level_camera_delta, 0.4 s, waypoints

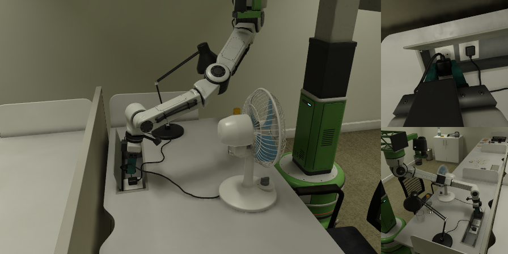R -244 666 1057, -19 98 -3, -19 0 98, 35. Camera 1473, -1 42 91, 100 2 0

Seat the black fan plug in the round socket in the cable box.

R500542500500500500465
